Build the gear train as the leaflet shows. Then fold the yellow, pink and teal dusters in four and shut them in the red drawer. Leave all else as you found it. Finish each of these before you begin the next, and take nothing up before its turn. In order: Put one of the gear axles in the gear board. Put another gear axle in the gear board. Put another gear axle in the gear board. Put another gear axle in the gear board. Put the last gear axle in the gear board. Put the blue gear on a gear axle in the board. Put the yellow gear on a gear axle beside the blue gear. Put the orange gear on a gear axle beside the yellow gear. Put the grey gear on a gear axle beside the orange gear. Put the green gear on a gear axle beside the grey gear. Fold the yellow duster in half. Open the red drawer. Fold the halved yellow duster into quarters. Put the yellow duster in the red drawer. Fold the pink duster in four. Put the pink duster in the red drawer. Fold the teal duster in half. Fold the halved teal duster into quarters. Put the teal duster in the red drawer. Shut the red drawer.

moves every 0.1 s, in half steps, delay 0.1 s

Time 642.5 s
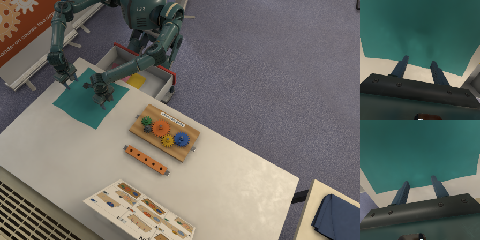C564 R364786433500600500450500413056e359724507 L418785401500600501550499587057e484716434

R500514498 L500514498
R500512500 L500510500
R500510500 L500510500
R500508500 L500508500
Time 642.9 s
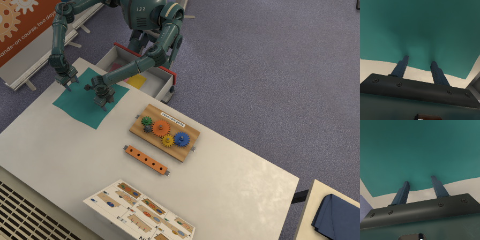C564 R364789432500600500450500413056e359726507 L418789401500600501550499587057e484718433

L500506500
R500502500
R500504500500498500500
hold
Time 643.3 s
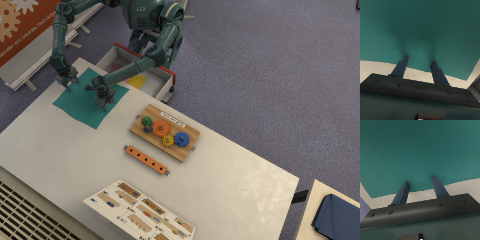C564 R364790432500600500450500413056e359726507 L418790401500600500550500587057e484718433

hold
L500504500
R500506500500500500495 L500506500500500500493
hold
hold
